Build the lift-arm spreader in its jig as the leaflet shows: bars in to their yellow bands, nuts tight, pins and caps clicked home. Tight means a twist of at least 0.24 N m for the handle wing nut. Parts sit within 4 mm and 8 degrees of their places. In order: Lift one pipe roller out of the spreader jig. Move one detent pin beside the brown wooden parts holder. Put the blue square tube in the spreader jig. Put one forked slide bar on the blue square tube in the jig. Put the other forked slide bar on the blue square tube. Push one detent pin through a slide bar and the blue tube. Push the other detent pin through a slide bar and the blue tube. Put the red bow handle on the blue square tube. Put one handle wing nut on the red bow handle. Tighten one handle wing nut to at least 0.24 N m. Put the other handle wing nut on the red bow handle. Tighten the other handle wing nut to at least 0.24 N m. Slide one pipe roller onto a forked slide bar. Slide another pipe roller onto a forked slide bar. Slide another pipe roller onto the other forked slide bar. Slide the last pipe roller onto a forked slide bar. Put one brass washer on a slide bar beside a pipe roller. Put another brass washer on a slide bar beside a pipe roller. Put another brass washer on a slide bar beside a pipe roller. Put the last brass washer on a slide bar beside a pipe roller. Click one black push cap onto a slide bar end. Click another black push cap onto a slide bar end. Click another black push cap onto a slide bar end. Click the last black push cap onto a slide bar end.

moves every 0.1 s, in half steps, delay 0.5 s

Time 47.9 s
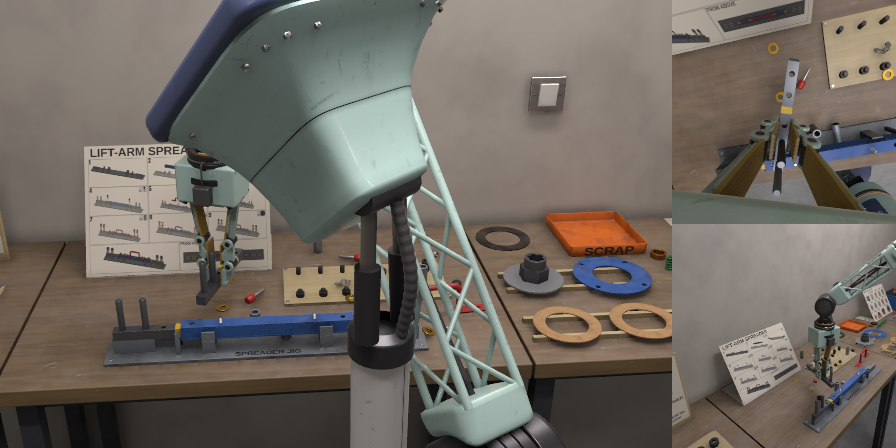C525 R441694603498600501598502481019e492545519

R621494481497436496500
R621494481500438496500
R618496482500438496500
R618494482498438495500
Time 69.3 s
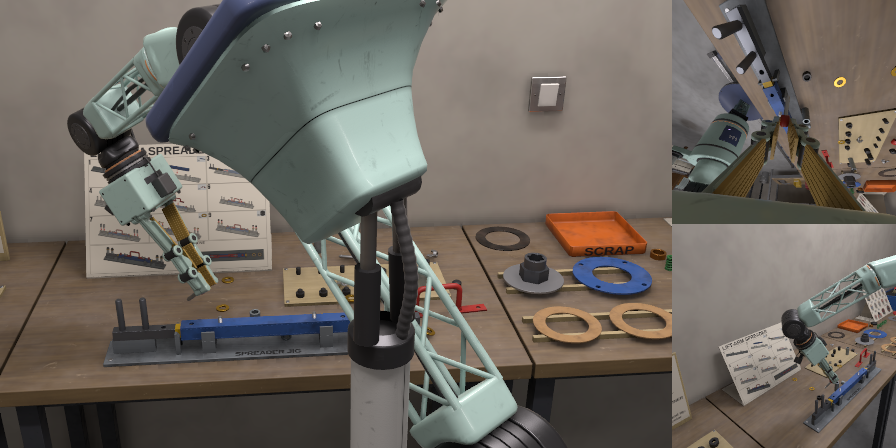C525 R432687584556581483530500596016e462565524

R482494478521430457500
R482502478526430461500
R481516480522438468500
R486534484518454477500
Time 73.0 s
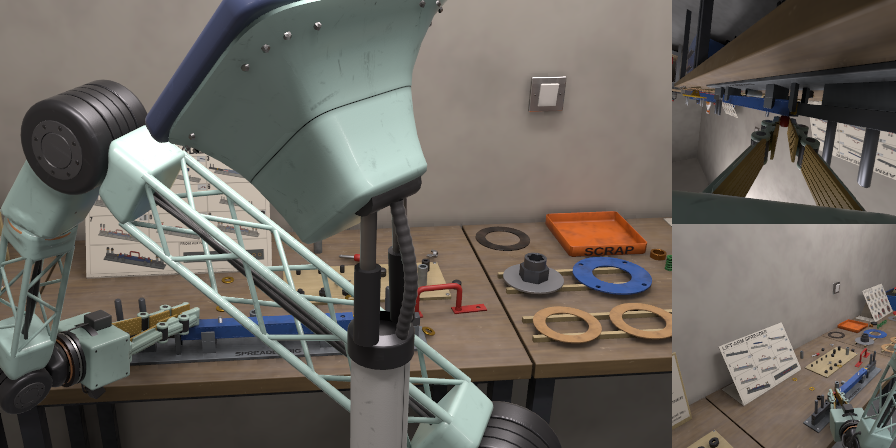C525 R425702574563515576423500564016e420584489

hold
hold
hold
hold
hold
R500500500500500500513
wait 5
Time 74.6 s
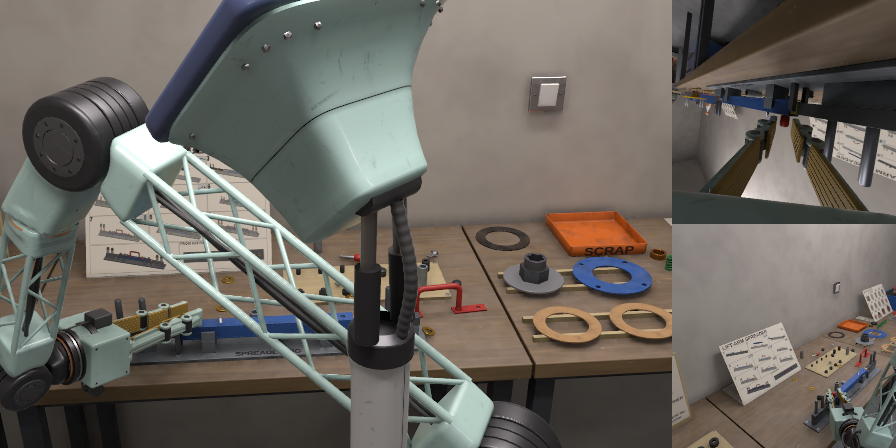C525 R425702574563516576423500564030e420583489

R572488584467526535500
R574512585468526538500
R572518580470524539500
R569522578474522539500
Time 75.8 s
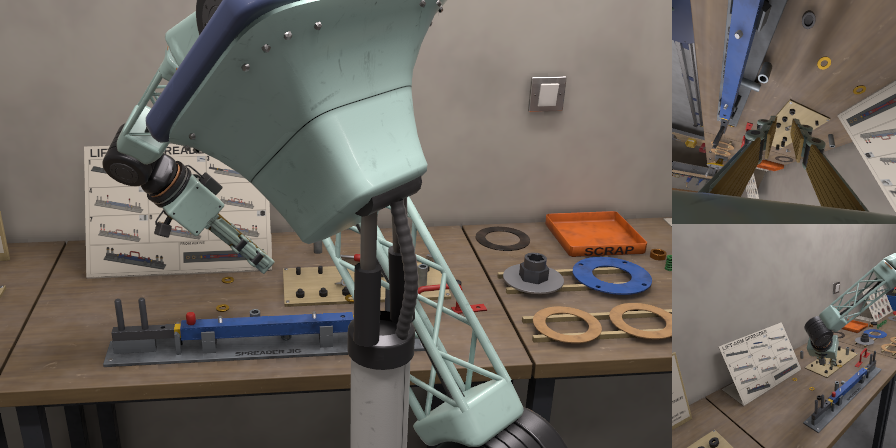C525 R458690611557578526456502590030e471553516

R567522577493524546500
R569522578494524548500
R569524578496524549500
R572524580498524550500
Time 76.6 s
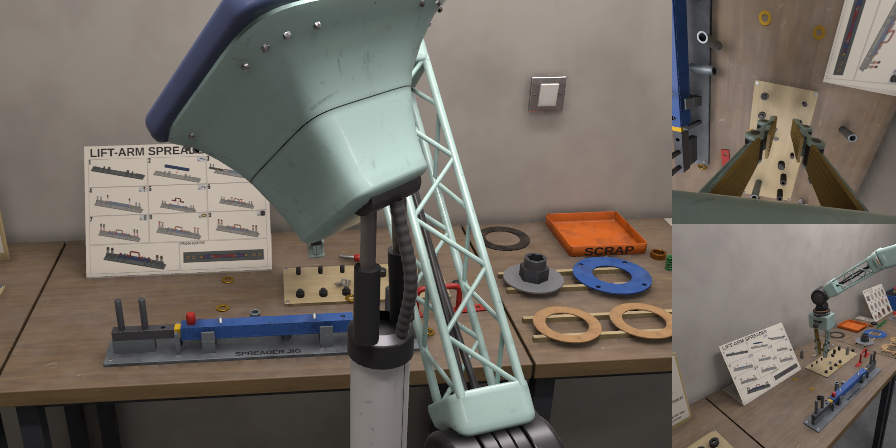C525 R487698643503600499489501599030e510556543

R547536554508518535500
R524528532505512522500
R508516511
hold
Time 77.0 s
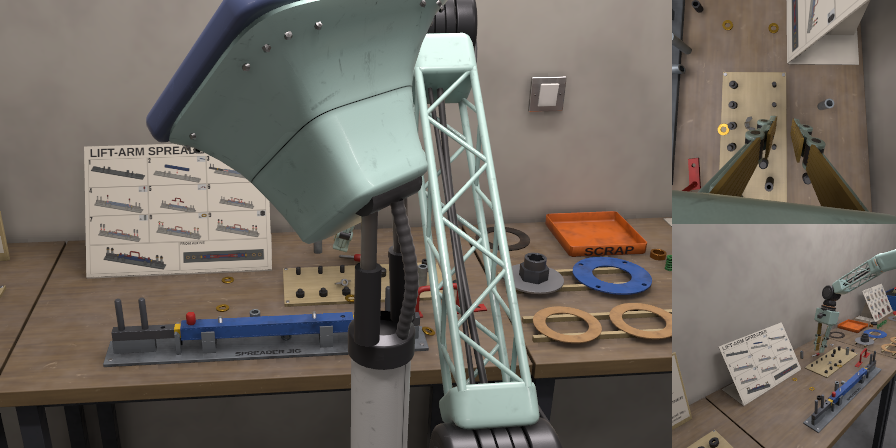C525 R502703661470595502508501600030e533564555

hold
hold
hold
hold
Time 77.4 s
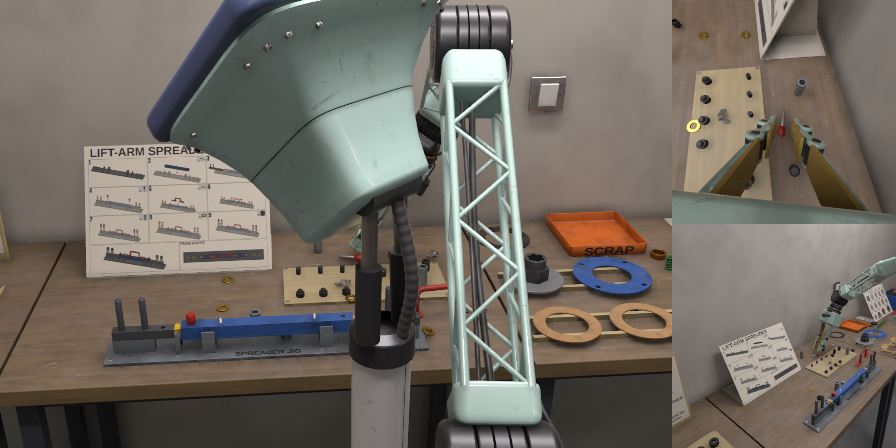C525 R511709671451587508519501598030e548573563

R497502496
hold
hold
hold
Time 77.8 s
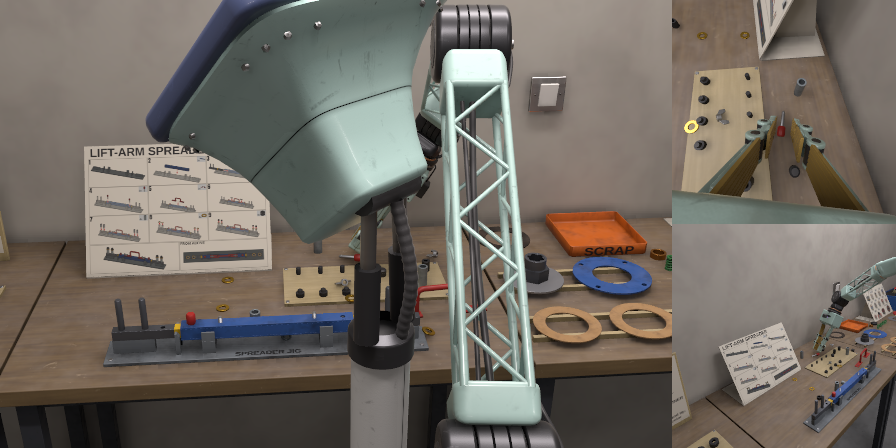C525 R511709671451587509519500598030e549572563

hold
hold
hold
hold
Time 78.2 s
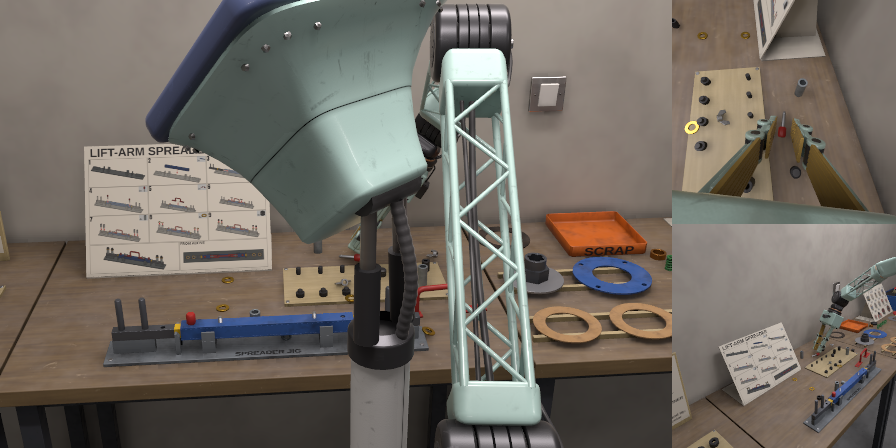C525 R510709670451587509519500598030e548572563

hold
R502500501
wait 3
R497516501
R496532500502500501500
R496540500
R498532499
R500518500
hold
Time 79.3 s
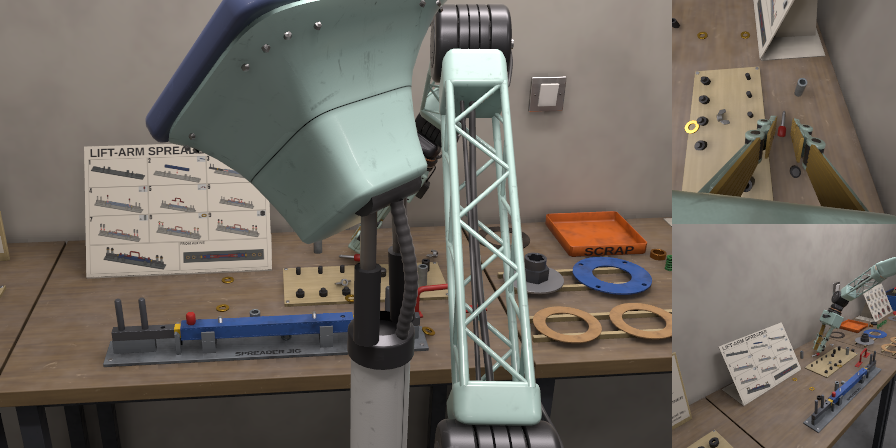C525 R511709670451587509519500598030e549572563

R500502500500500500497
hold
hold
R499500502501500498508
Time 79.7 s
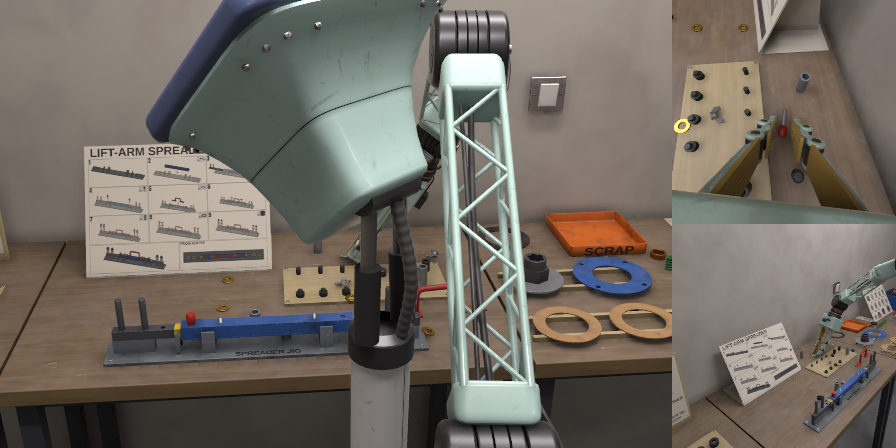C525 R510716670451586510519500598030e548575565

hold
hold
hold
R500500500500500500472
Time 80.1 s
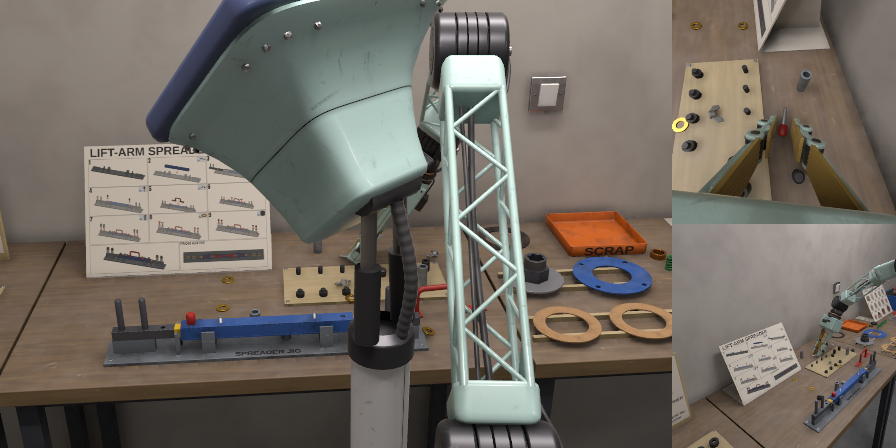C525 R510717670450586509519500598029e549576566

hold
hold
hold
hold
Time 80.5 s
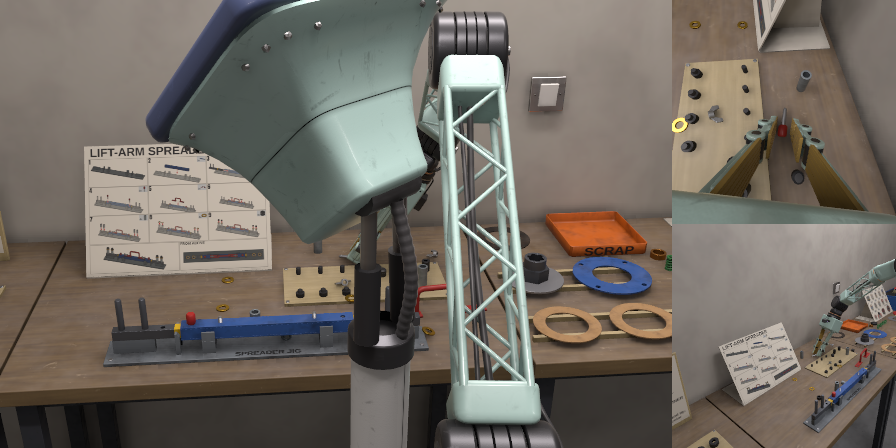C525 R510717670451587510519500598027e548576565

hold
R499494497
R498468486498502495500
R497440470496504485500
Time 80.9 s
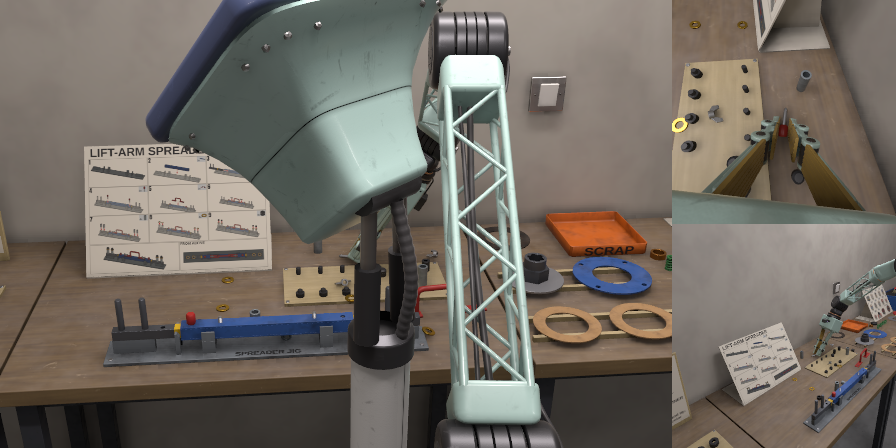C525 R510717670451587510519500598017e548576565

R491430440493508468500
R485442417489512454500
R481456402484514446500
R483470398482514442500
R481480397478514440500
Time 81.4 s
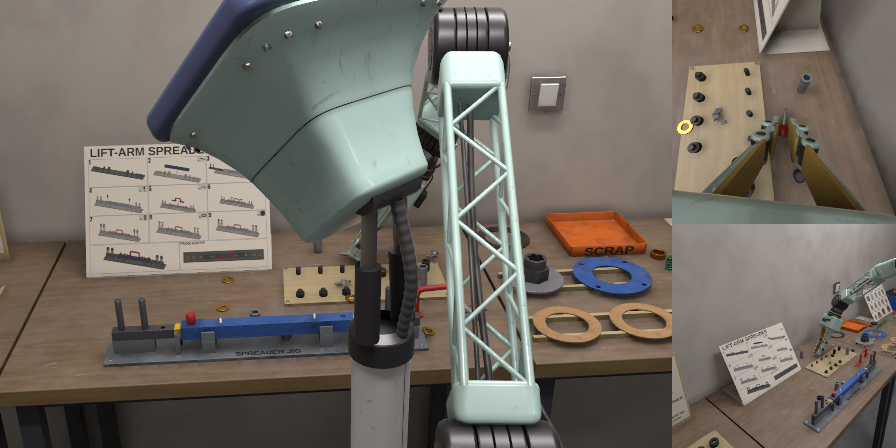C525 R510712668453587510520500598016e548573564

R481480393474516439500
R482480387473516436500
R483480380470518434500
R480478377466520432500
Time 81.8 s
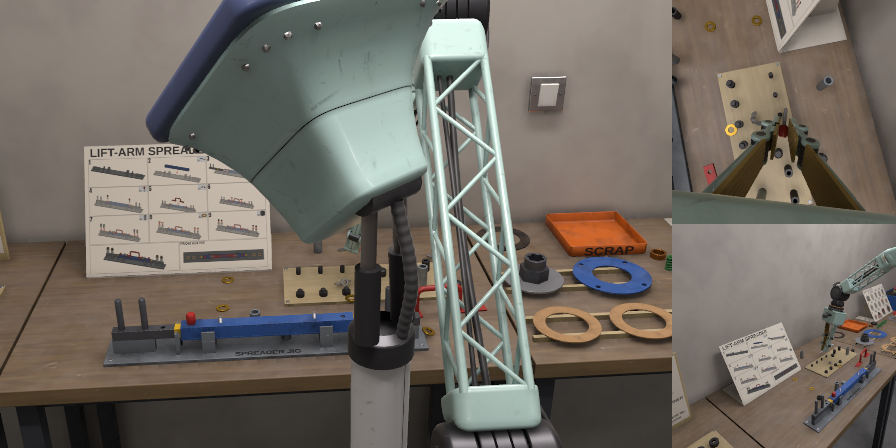C525 R507701651480598507529499596016e535556548

R480478377464520433500
R478480376461520434500
R481484379459520438500
R482490391460520445500
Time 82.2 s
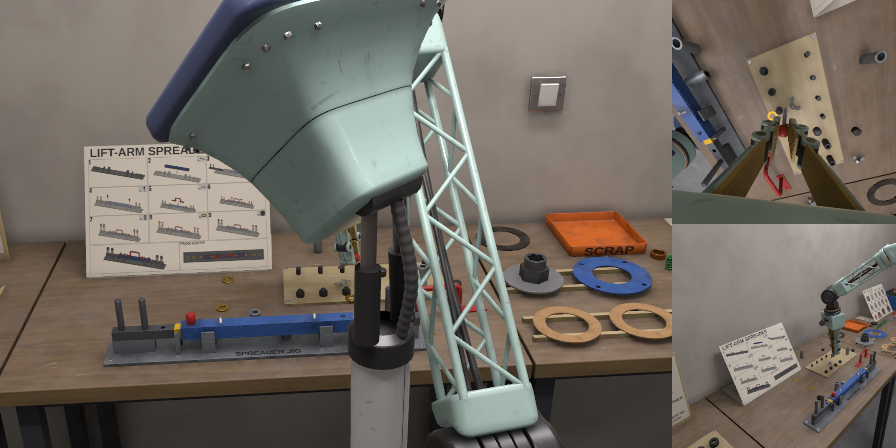C525 R503697628520598493540499592016e517551539

R484502414466518455500
R489510441476514468500
R494510471486508484500
hold
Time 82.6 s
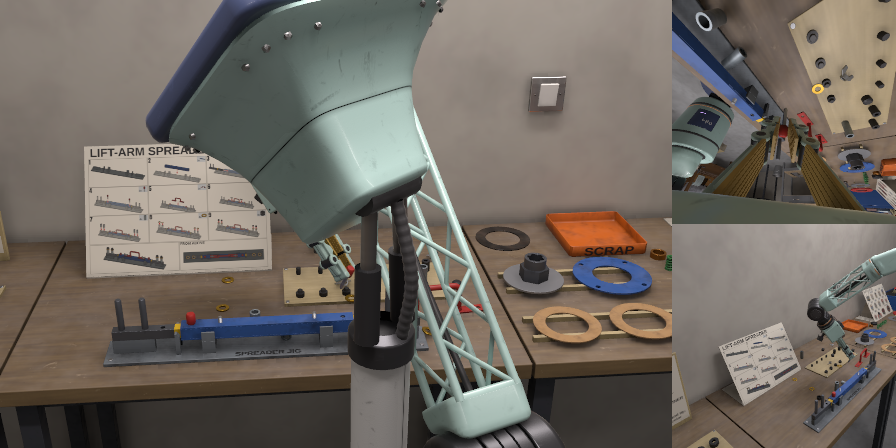C525 R498692602555577469551498586016e496559540

R500502500497502501500
hold
R500500500
hold
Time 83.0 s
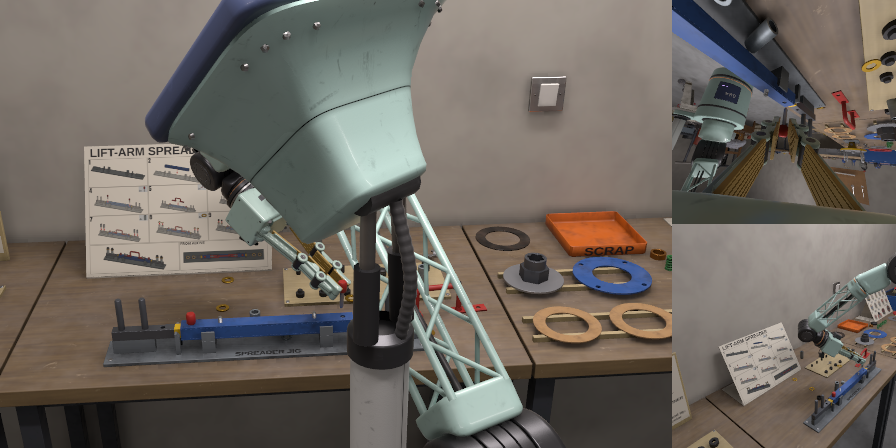C525 R495692586569553450559499581016e483573547

hold
hold
R502512501
R503522499499500497500
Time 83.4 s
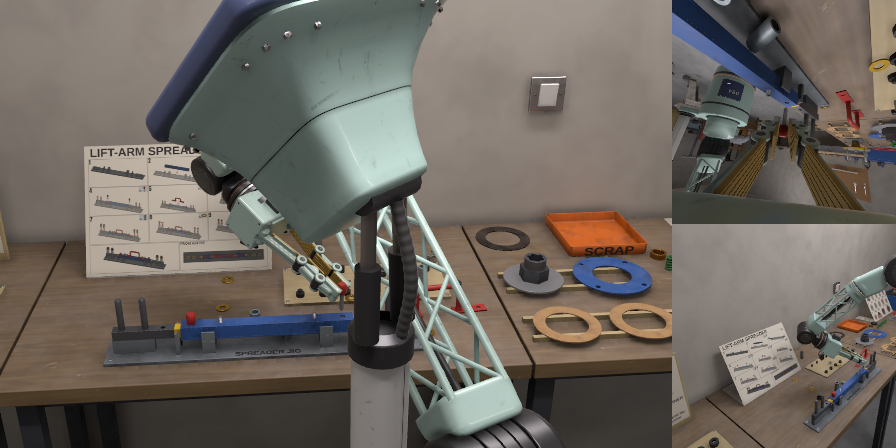C525 R495693586569551448560500580016e482575549

R503526499
R500520500
R500510500
hold
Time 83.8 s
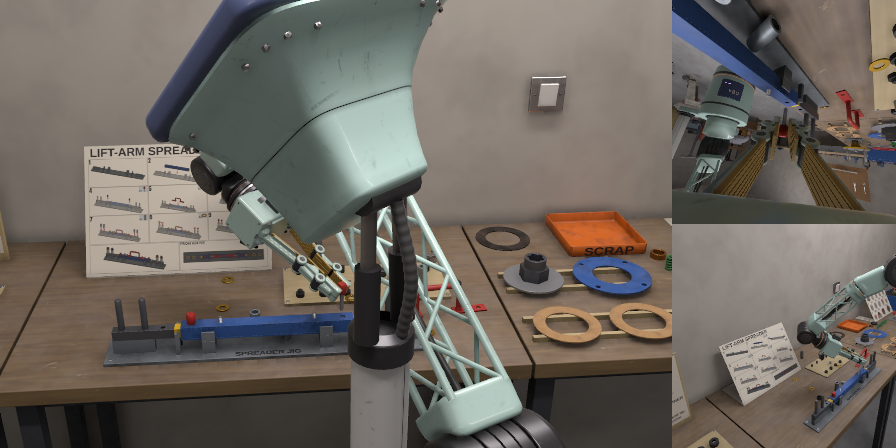C525 R495693586569551449560500580016e482575549

hold
hold
R500508500
R500514500
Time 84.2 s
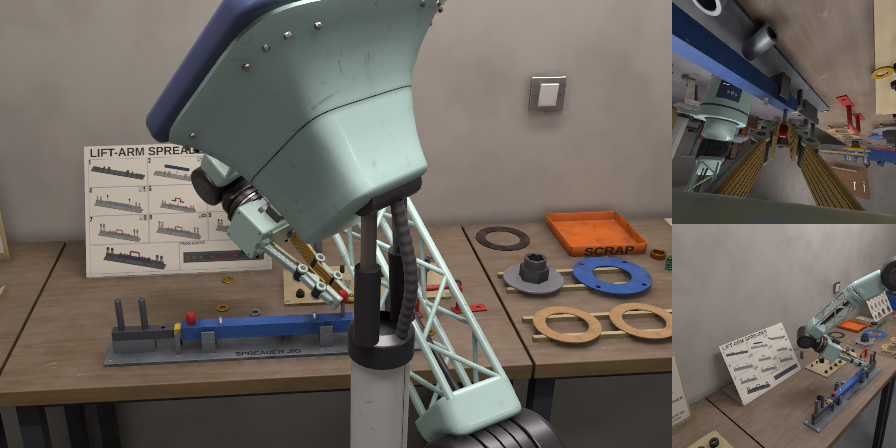C525 R496697586570550448560500580016e481578551

R500518500
R500516500
R500510500
hold
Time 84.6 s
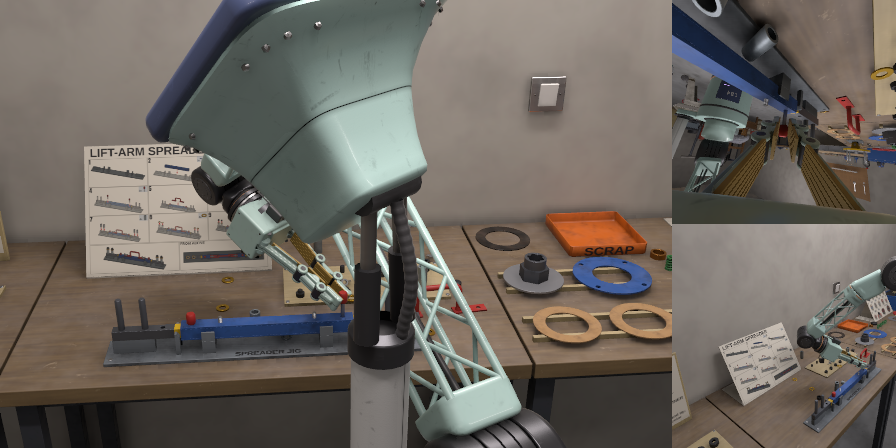C525 R496697586569551449560500580016e481578551

hold
R500500500500500500510
hold
hold
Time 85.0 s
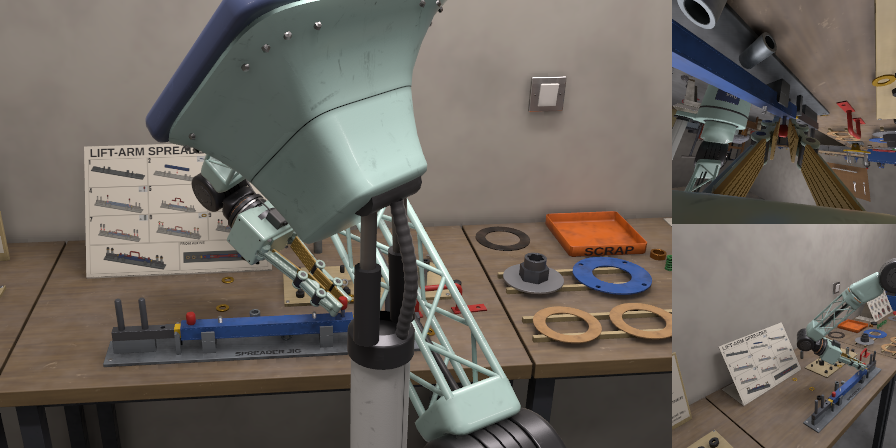C525 R496701586569550448560500580016e480580552

hold
hold
hold
R507500495
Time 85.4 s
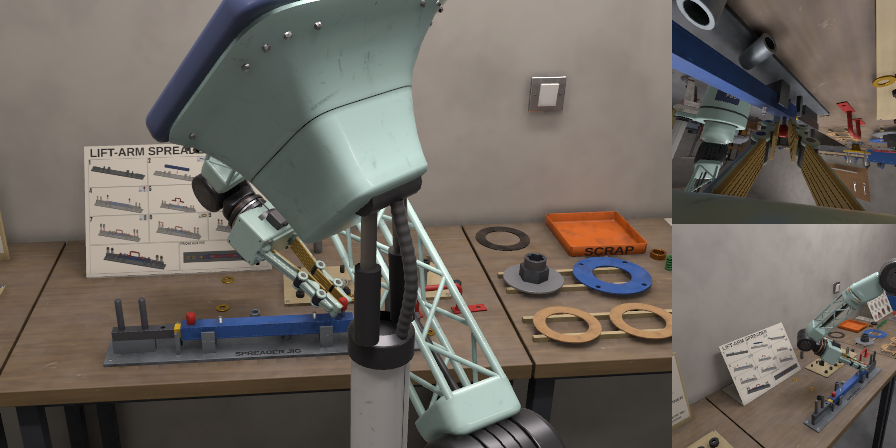C525 R496701586569550448560500580017e480580552

R513500491
R512498493
hold
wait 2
R498500499500500500473
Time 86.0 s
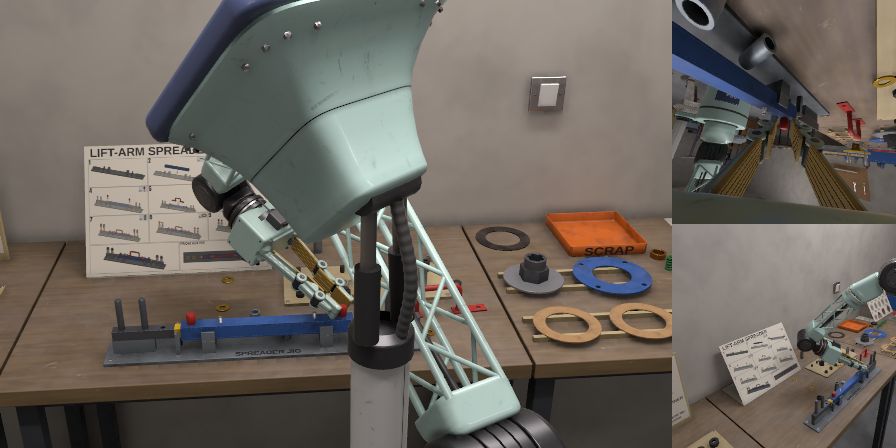C525 R496701586570550448560500580027e480580552

hold
hold
hold
R500502500
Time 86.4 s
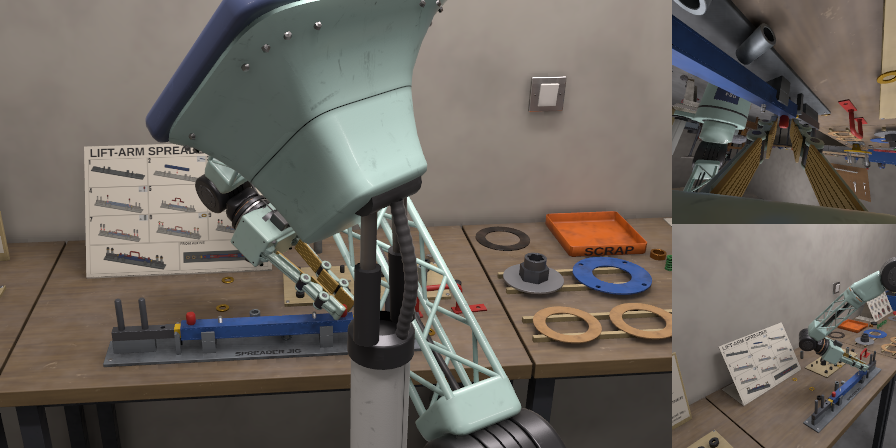C525 R498701585569550448560500580027e481579552

R500506500
R500512500
hold
R502512501
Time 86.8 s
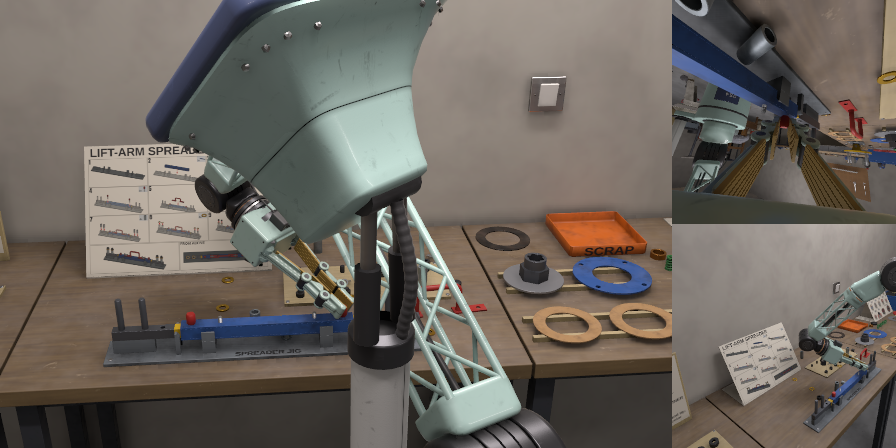C525 R497701585569550448560500580016e481579552

hold
hold
R500502500
R500496500
R500494500
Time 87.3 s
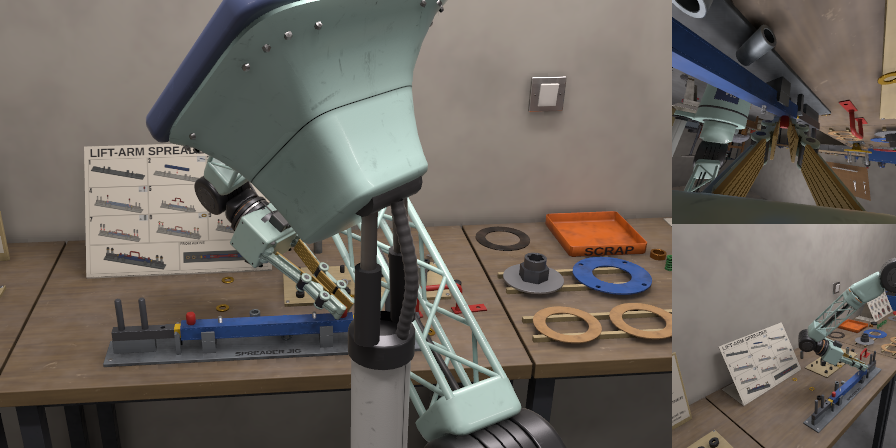C525 R497701585570549448560500580016e480580552

hold
hold
R500500500
hold
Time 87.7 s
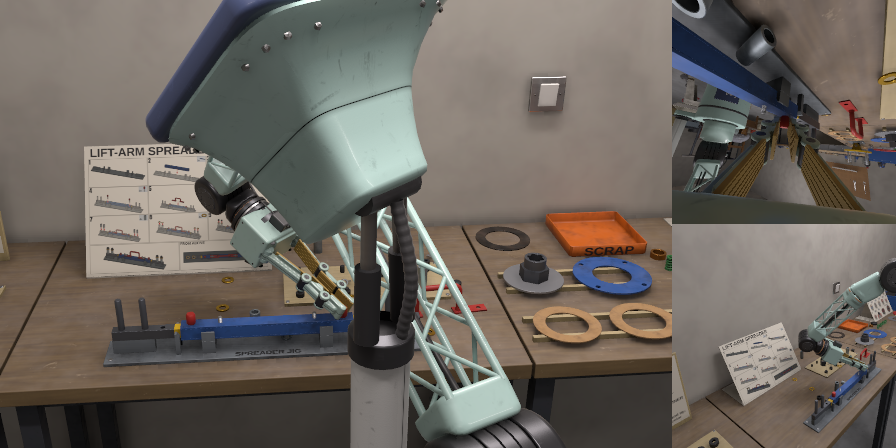C525 R497701585570550448560500580016e480580552

hold
hold
R500500500500500500513
hold
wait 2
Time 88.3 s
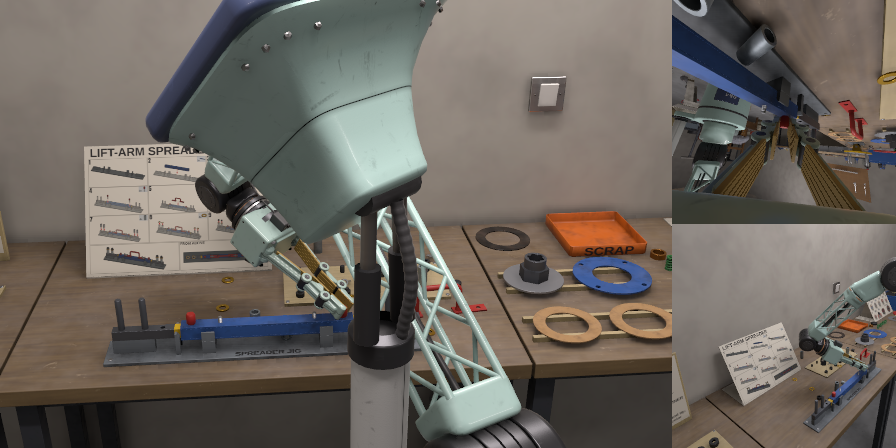C525 R497701585569550448560500580016e481579552

hold
hold
R502466501
R505432503502498501500
R522412511508490511500
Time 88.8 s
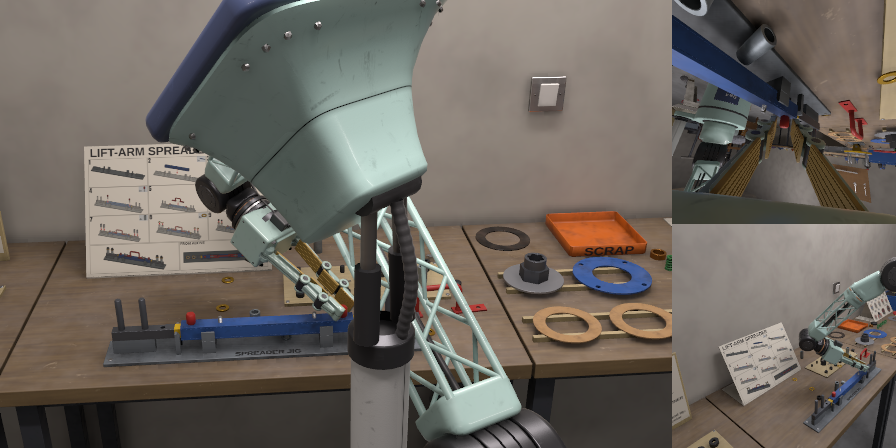C525 R497701585569550448560500580030e481579552

R539416521513482520500
R561442530517474528500
R572478540520468536500
R579504543518462540500
R580516546518460545500
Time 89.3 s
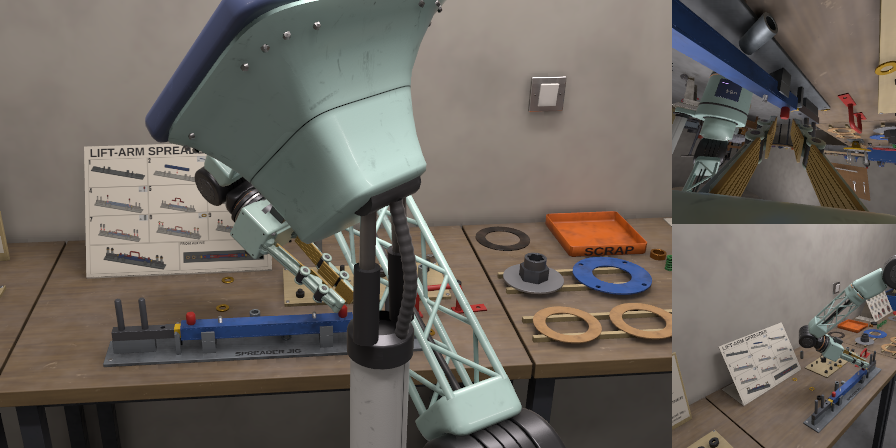C525 R498694585569551449559500581030e482575549

R580522546517462546500
R579522543515462547500
R576522541512464548500
R571520537509466546500
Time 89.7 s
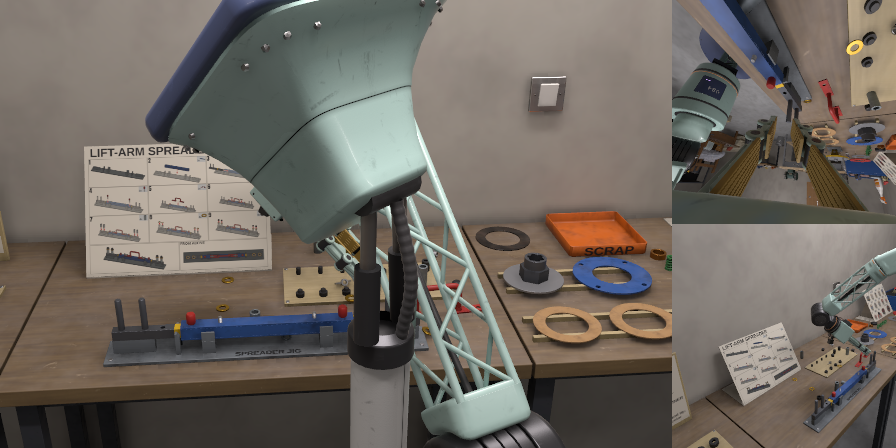C525 R509683591565568467545501589030e496554534

R568520538506468543500
R563520535503470539500
R560522532502472537500
R553528528502476532500
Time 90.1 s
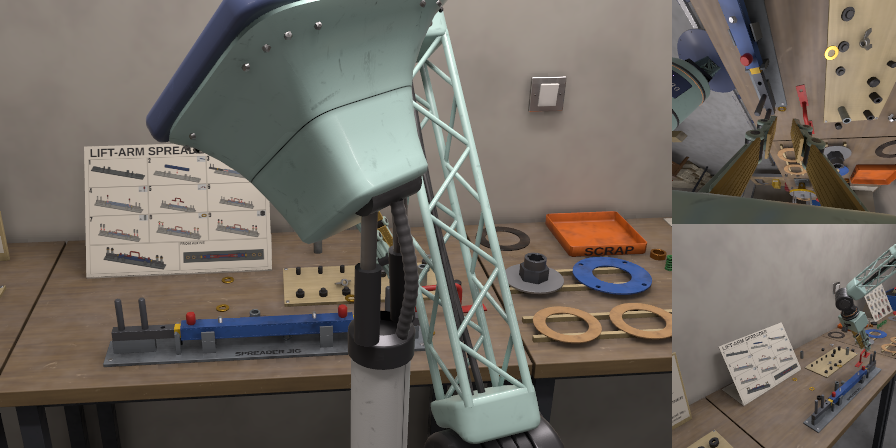C525 R526687600546588489519502598030e516539521

R544534524501480525500
R528528516501488516500
hold
hold
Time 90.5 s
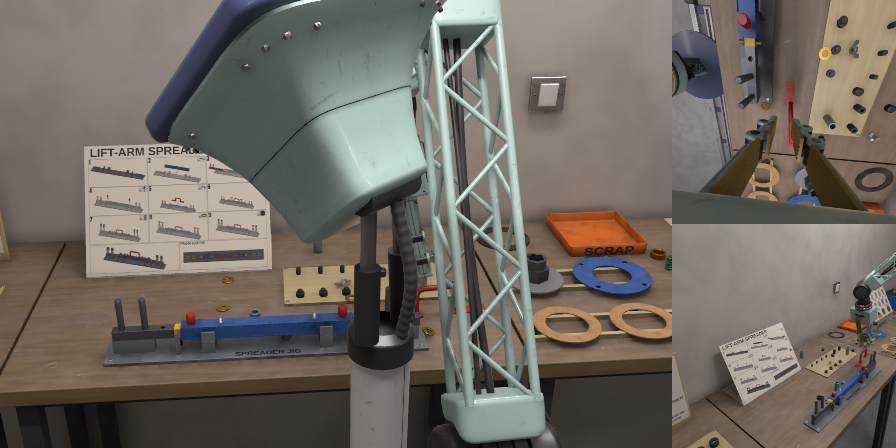C525 R541691607519598499496502600030e535534517

hold
R500502500
hold
hold
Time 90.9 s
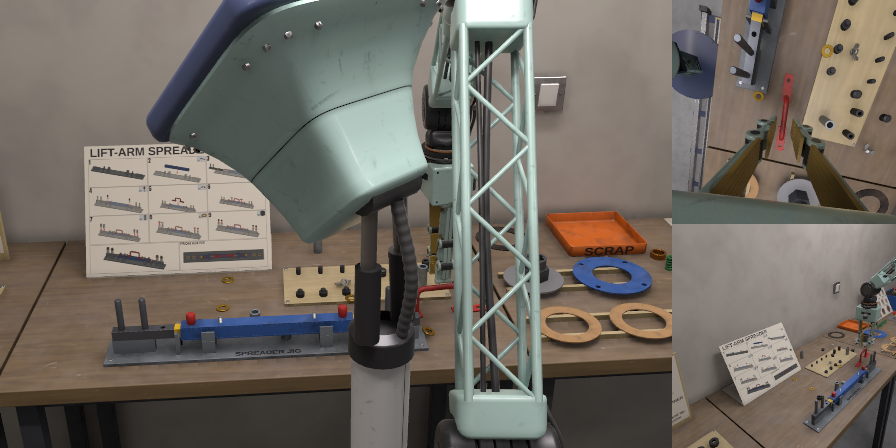C525 R550697612500600500481501598030e547536522

hold
hold
hold
R498518499
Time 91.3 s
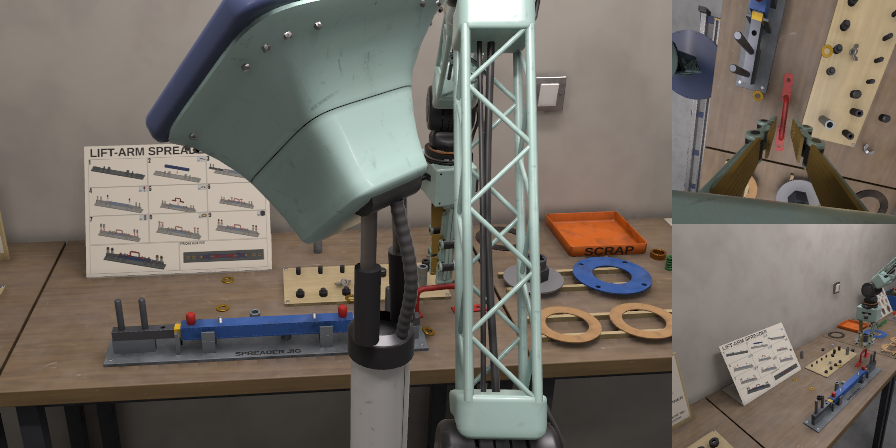C525 R550697612500600500481500598030e547536521

R495536497497500501500
R494544499
R498536499
R500518500
hold
R500500500
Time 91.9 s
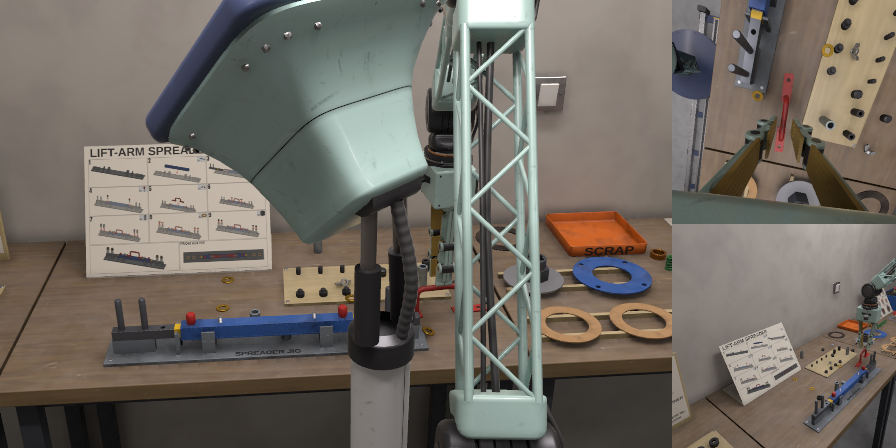C525 R550699612500600500481500598030e547536522

hold
R500502500500500500470
hold
hold
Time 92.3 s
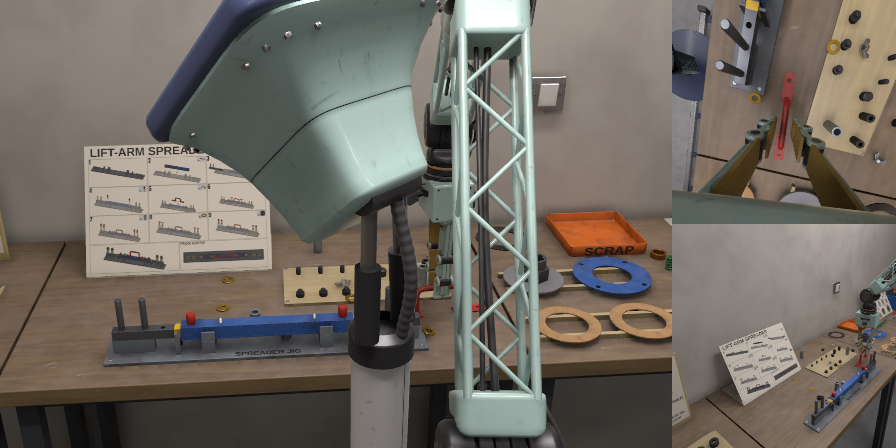C525 R549706612500600499481501598030e547539527

hold
hold
hold
R498494499
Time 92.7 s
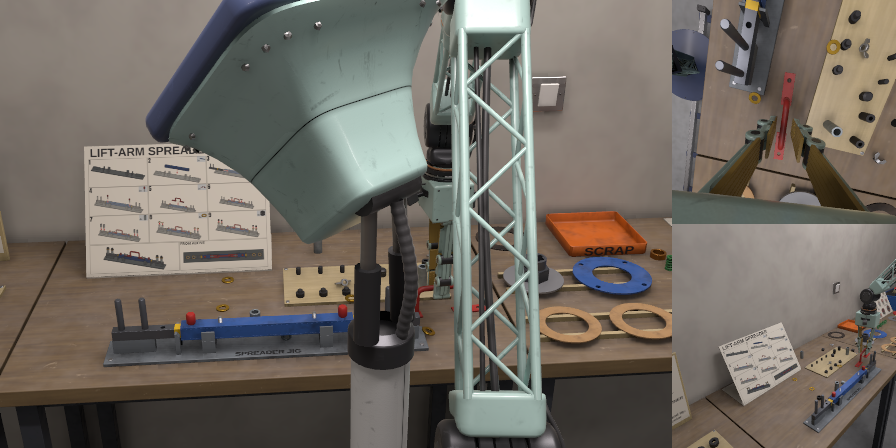C525 R549706612500600499481501598026e547539527

R489468495
R474438490
R446426478500502500500
R419434470
R399450464498504499500
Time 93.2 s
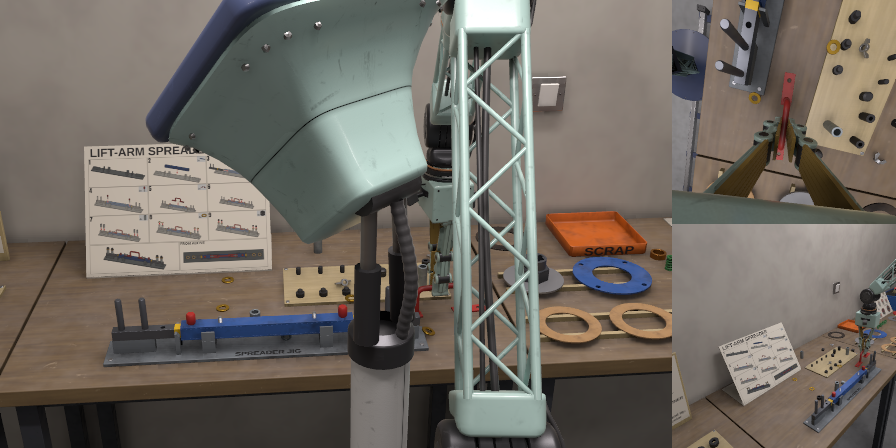C525 R549706612500600499481501598010e547539527

R390462460
R387472458498504504500
R388474456498504504500
R388474456
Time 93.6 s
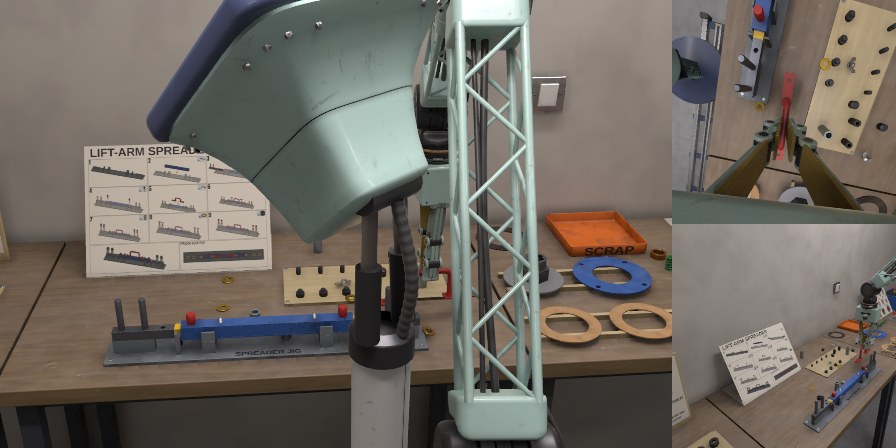C525 R541694608500600500482500598010e544535519

R388476456498502504500
R388476456497504505500
R388476456497504505500
R389478459496504505500
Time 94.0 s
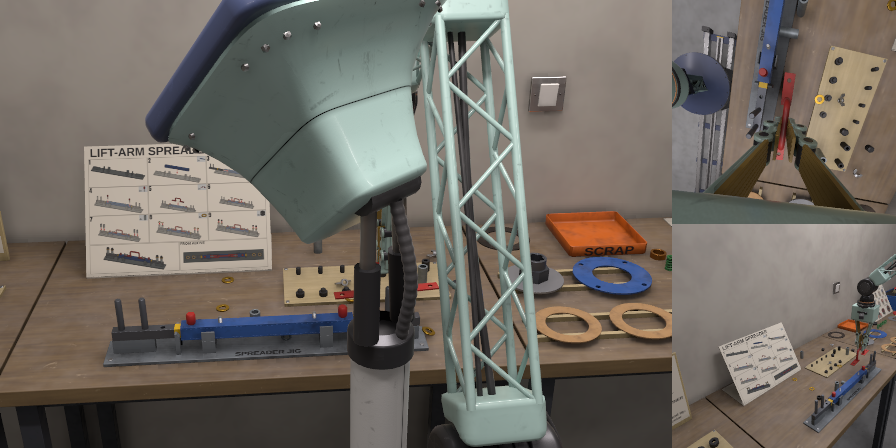C525 R518686600502600500485500599010e533530509

R390480460496504503500
R392488461
R400500463498502504500
R425522472
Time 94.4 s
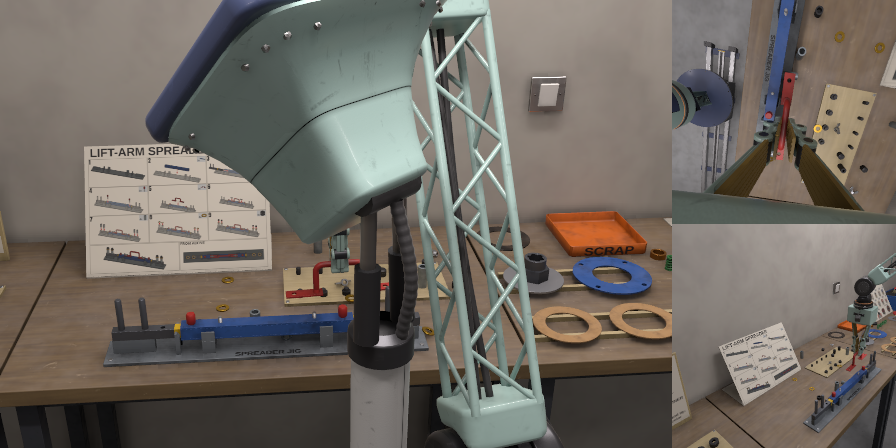C525 R495681591502600501488499599010e524527501

R452536481497502505500
R478530491
hold
R500500500
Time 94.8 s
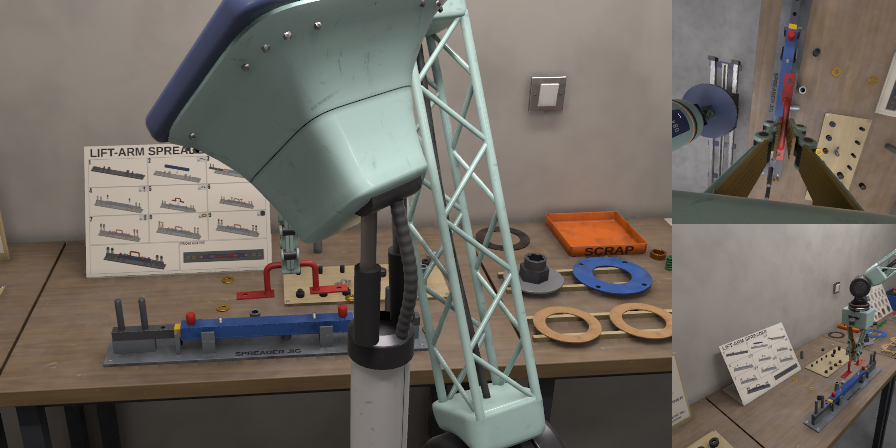C525 R472678583502600500490500599010e515526497

hold
hold
hold
hold
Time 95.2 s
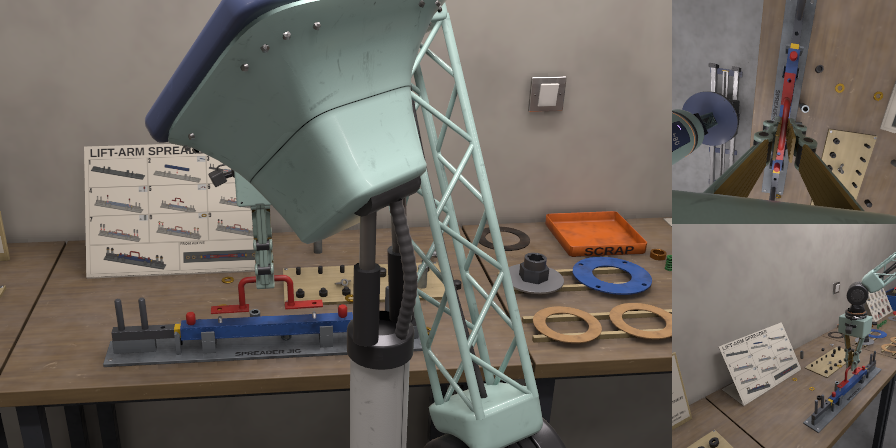C525 R463683580501600499491501600010e509528498

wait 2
R500510500503500499500
R502520501504500500500
R500524500
R500518500
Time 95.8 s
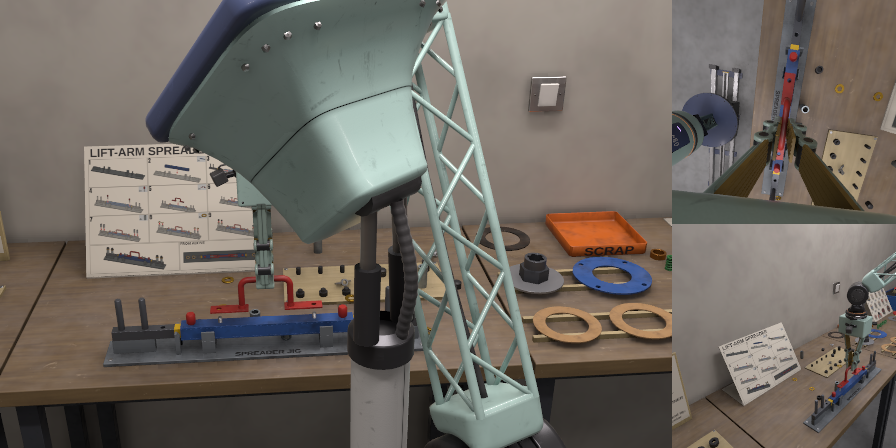C525 R463683580500600499491501600010e510528498

R500518500
R500518500
R500512500
R500504500
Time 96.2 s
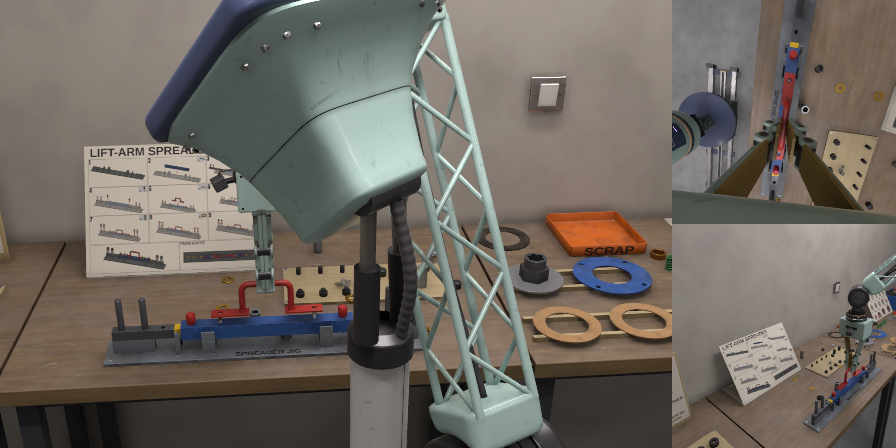C525 R463686580500600501491499600010e509528498

hold
hold
R500502500500500500513
hold
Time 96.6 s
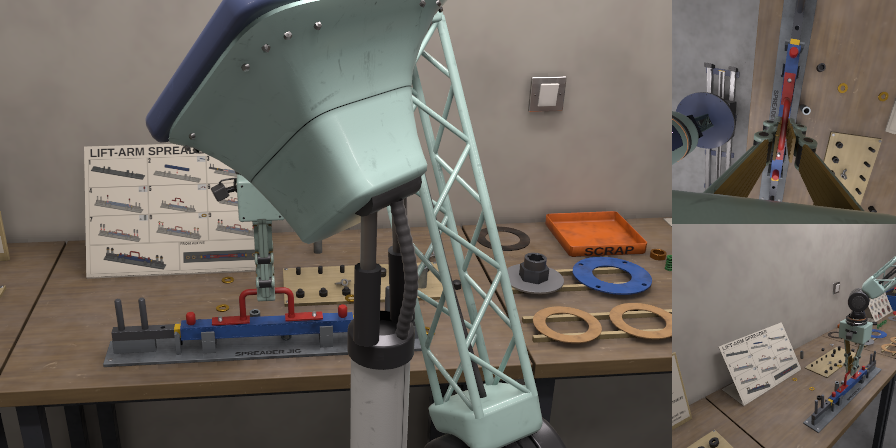C525 R463690580500600501491499600010e508530500

hold
hold
hold
hold
hold
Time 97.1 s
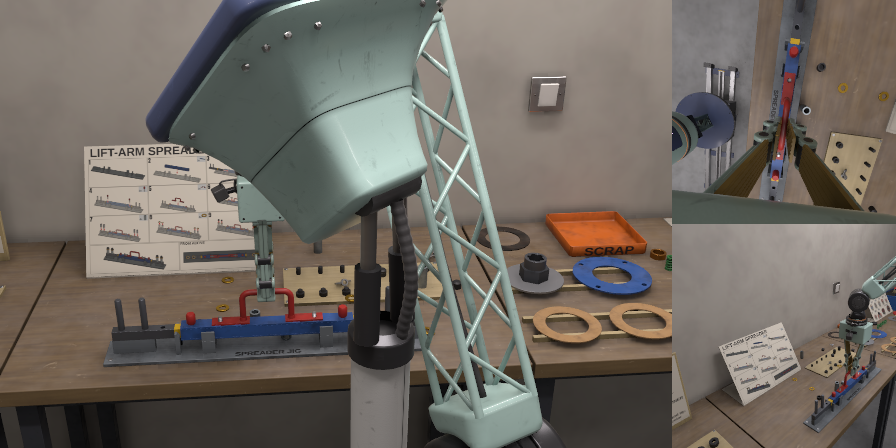C525 R463690580500600501491499600012e508530500

hold
R505466507500508500522
R515434519499520502500
R535426537500540504500
R552450559501562507500
R562478568501574507500
R564498569503576508500
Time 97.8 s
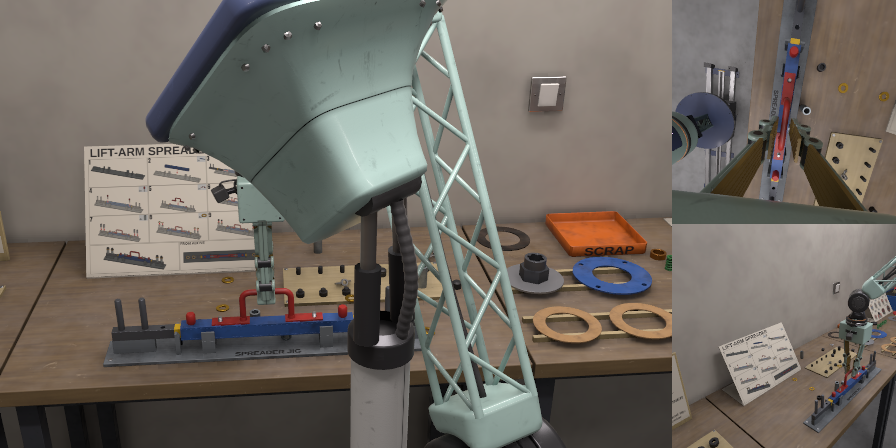C525 R463690580500600501491499600024e508530501

R563514571505576507500
R564518569506576505500
R563520571509576504500
R563520571510576503500
